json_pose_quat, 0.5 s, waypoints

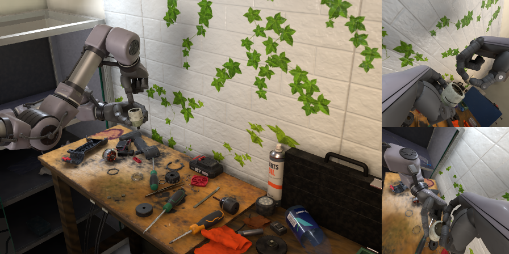R 676 -151 995, -5 -10 -99, 72 69 -10, 2, tips 15 34 108, 22 55 110, 5 45 62, -12 43 56, -28 40 50. L 683 -157 936, -22 -97 -13, -96 24 -11, 33, tips 15 -21 124, 23 -72 125, 5 -65 125, -12 -43 56, -28 -40 51. Base. Camera -29 -1119 1462, 64 64 -43, 70 -71 -3
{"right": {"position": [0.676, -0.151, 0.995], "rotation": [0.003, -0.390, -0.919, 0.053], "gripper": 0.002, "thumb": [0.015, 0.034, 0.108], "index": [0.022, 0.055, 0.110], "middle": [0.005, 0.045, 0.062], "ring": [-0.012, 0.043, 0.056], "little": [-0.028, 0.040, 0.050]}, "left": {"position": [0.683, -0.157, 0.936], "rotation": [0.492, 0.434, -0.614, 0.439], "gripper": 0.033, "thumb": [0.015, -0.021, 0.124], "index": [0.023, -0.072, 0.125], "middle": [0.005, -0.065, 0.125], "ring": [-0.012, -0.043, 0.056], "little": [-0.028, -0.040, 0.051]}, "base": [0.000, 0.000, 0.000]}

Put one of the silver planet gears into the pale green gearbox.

{"right": {"position": [0.674, -0.153, 0.974], "rotation": [0.102, -0.445, -0.889, 0.038], "gripper": 0.000, "thumb": [0.017, 0.040, 0.105], "index": [0.021, 0.048, 0.106]}, "left": {"gripper": 0.018, "thumb": [0.020, -0.063, 0.107], "index": [0.021, -0.051, 0.119], "middle": [0.005, -0.045, 0.117], "little": [-0.028, -0.041, 0.051]}}
